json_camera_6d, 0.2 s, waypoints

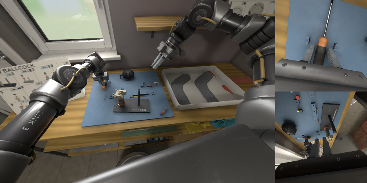R 96 -145 521, -54 66 52, 27 73 -63, 12. L -281 -69 782, -3 47 88, 99 -10 8, 42. Base. Head -16 50. Camera 1399, 0 -65 -76
{"right": {"position": [0.096, -0.145, 0.521], "rotation": [0.796, 0.197, 0.573, 0.274, 0.727, -0.630], "gripper": 0.012}, "left": {"position": [-0.281, -0.069, 0.782], "rotation": [-0.123, -0.875, 0.468, 0.992, -0.095, 0.083], "gripper": 0.042}, "base": [0.000, 0.000, 0.000], "head": [-0.280, 0.865]}

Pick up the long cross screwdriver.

{"right": {"position": [0.096, -0.145, 0.521], "rotation": [0.796, 0.197, 0.573, 0.274, 0.727, -0.630], "gripper": 0.012}, "left": {"position": [-0.281, -0.069, 0.782], "rotation": [-0.123, -0.875, 0.468, 0.992, -0.095, 0.084], "gripper": 0.042}, "base": [0.000, 0.000, 0.000], "head": [-0.279, 0.865]}
